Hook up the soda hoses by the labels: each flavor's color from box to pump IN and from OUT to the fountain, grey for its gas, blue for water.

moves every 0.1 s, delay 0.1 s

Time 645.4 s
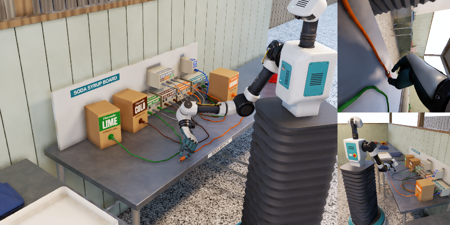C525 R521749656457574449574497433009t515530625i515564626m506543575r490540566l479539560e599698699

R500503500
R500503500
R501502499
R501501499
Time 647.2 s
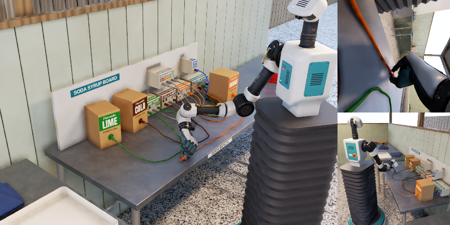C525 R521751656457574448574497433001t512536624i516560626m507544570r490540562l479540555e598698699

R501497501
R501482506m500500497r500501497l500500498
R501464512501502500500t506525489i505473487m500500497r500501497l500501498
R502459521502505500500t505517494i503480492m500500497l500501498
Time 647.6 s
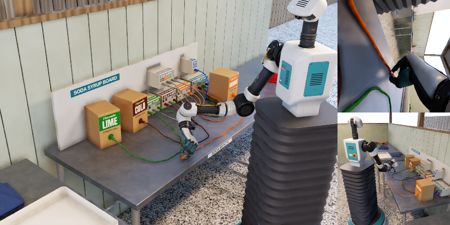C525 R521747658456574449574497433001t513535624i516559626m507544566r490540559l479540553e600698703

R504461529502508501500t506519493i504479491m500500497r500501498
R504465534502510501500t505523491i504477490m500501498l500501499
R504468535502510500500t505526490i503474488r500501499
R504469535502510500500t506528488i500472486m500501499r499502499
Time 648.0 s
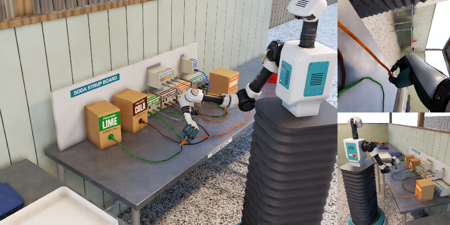C525 R522733669451575456567500425001t514535624i522558626m507544563r490541556l478541551e605697716

R503469535502510501500t508529488i501470485
R502468535502510501500t509529487i504471485
R501466534502510501500t508527489i505474488
R498464530502510501500t505519493i503482493
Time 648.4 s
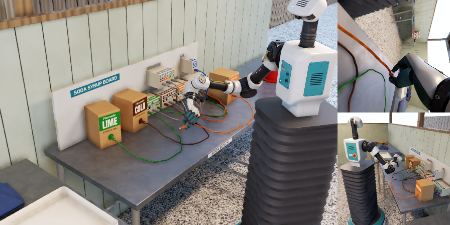C525 R522720685445576467554503416002t515534624i516559626m507545562r490543556l478542551e610686738

R494462525502510501500t503521492i504481492
R489459520502510501500t502524491i504478491
R486458515502510500500t501526489i504475489
R483456512502510500500t502529488i502472486
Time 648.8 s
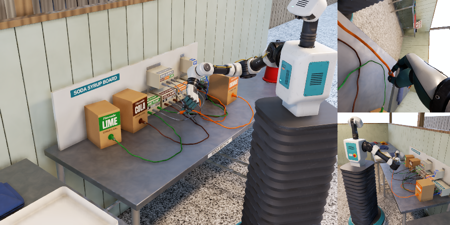C525 R520704697440577478541506409003t517534624i519559626m507545562r490543556l478542551e611666756

R483459510502509501500t504530487i503470485
R489474506501506501500
R496490501
hold
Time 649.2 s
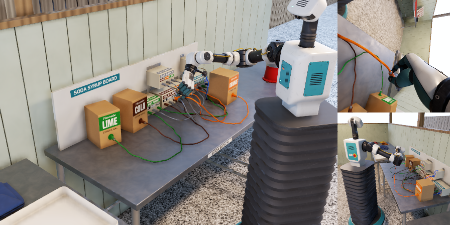C525 R514689702437577487530509405002t515535624i516559626m507545562r490543556l478542551e607655761

hold
hold
hold
hold
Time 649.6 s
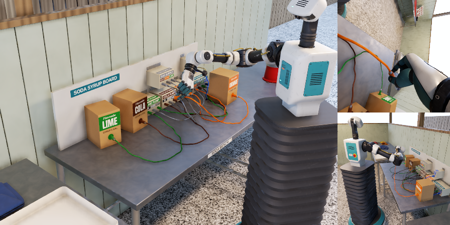C525 R514688702437577487529508405002t516535624i516559626m507545562r490543556l478542551e607655761

R500499498
hold
hold
hold
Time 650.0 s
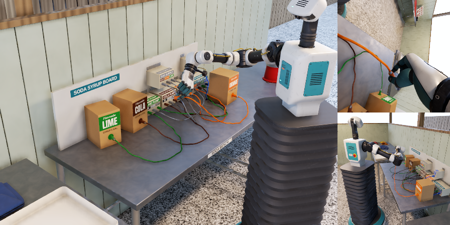C525 R513689702437576487529509405002t516535624i516559626m507545562r490543556l478542551e607655761

B499499498
B497494493
B493488487
B490482480
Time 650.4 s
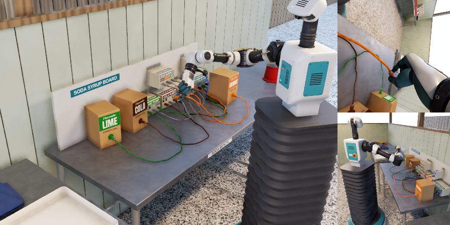C525 R514689705437577488528509404002t516535624i516559626m507545562r490543556l478542551e608655762

Rt503527489i505474488 B487477474
Rt502518494i503481493 B484472469
Rt501514496i502486495 B481469465
B481468463
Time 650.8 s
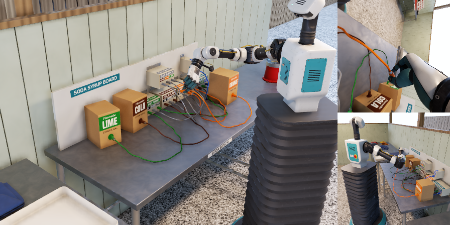C525 R526689732436577494519508402003t515534625i516559626m507545562r490543556l478542551e625655780

Rt501515495 B480467461
B480467462
B481468464
B483470466
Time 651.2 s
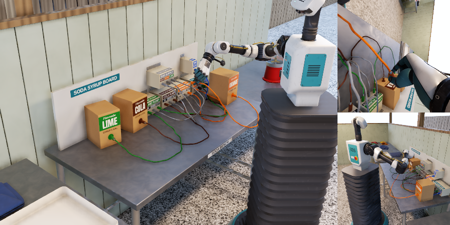C525 R542689761436576502507508401003t515534625i516560626m507545562r490543556l478542551e646656797

B485474470
B488479476
B492485483
B495491489
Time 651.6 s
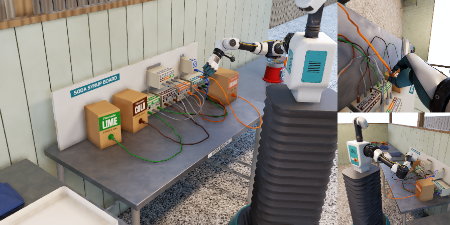C525 R555688779436576507500508400003t515534625i516560626m507545562r490543556l478542551e661656807

hold
hold
hold
hold
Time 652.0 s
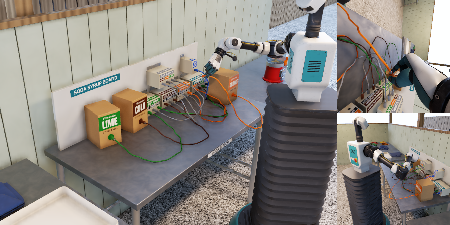C525 R556688780436576507499509400003t515534625i516560626m507545562r490543556l478542551e663656808

R500500501
hold
hold
hold
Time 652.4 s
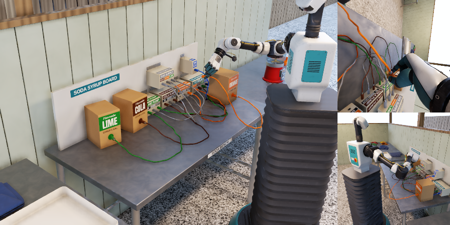C525 R556689781436577507499508400003t515534625i516560626m507545562r490543556l478542551e663656808

Rt500514495i503485494
hold
hold
hold
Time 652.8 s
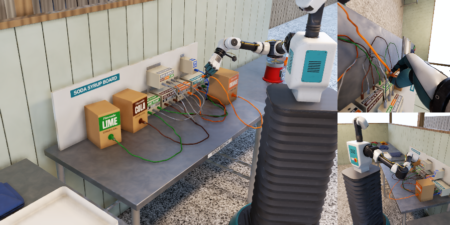C525 R556689780436576507499509400003t514534624i516559625m507545562r490543556l478542551e663656808

R495514508501508500500
R489529517502516500500
R487536521503519500500t502516495i502484495
R487535521503519500500t503519493i503481493
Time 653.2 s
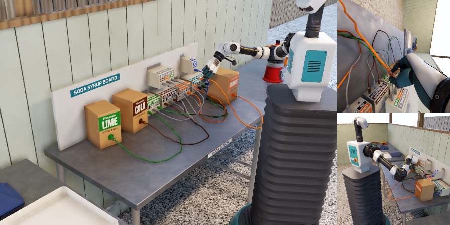C525 R552699787439576520481511402003t514534624i516559625m507545562r490543556l478542551e663667802

R486536521503519500500t503522492i503478491
R485536521504520500500t503525490i503475489
R484535520504520501500t504527489i503473487
R483536519504520501500t505530487i505470485
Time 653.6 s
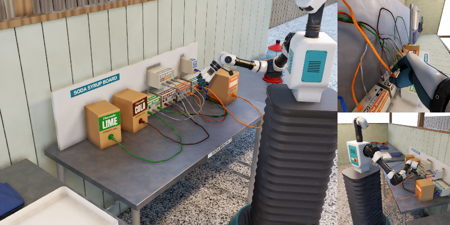C525 R546714797447575539455514412002t513535624i517559626m507545562r490543556l478542551e658684788

R481536518503518500500
R479536516503515500500t506529487
R477535515502509500500
R478532515
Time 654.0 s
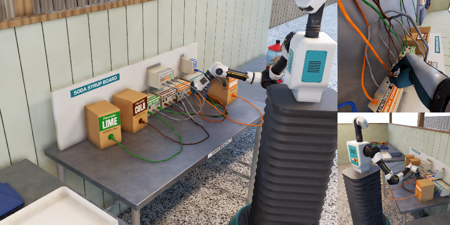C525 R538731805457574552438517424002t513535624i516559626m507545562r490543556l478542551e647692774

R481524514
R484516512
R487507510
R491503507
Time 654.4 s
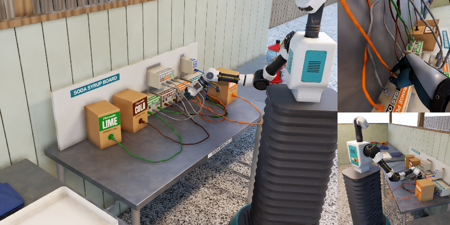C525 R530739811457574552437517424002t513535624i516559626m507545562r490543556l478542551e636690771

R496500503t507526490i505474488
Rt506518494i503481493
Rt505514496i503486495
Rt503514495
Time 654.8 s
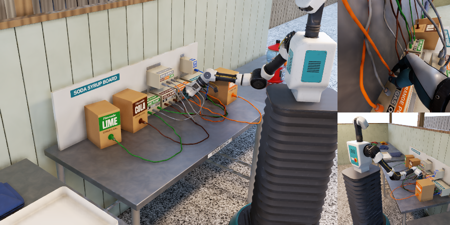C525 R529740812457574552437517424003t516534625i516559626m507545562r490543556l478542551e634689771

Ri502485495
Rt501515495
R501497500
hold
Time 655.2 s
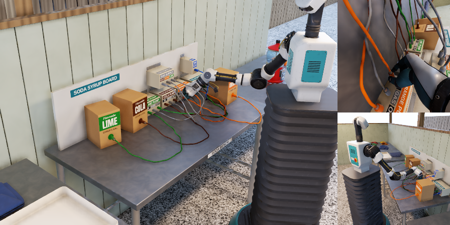C525 R529740812457574552437517424003t515534624i516559626m507545562r490543556l478542551e634689771

hold
hold
R499497501499500499500
R497497502499499498500
R496497502
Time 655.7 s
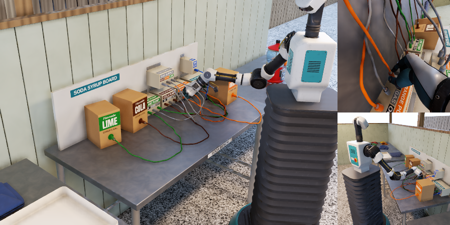C525 R529739813457574552438517424003t515534624i516559626m507545562r490543556l478542551e632688772

R497499501499500499500
R498498501
R499498501
R499498501
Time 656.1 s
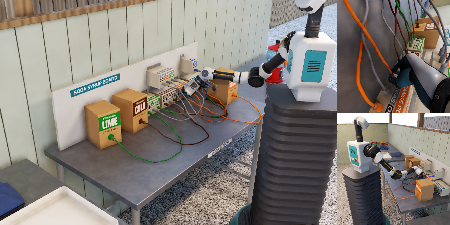C525 R527739814458575551438517423003t515534624i516559626m507545562r490543556l478542551e630686772

R498497501
R498497501
hold
hold
